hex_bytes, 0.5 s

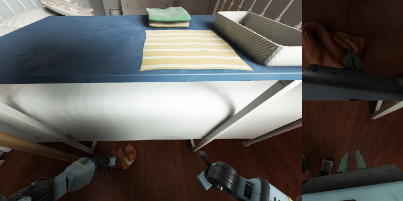R 263 662 21, 1 100 4, 87 -3 49, 20. L -292 913 125, 14 97 21, -99 14 0, 4. Base. Head 0 52. Camera 933, 0 78 62, 100 0 0

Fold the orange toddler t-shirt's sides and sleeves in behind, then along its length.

800800800800800800D1B85C74160D7E681C800F67800800800800800
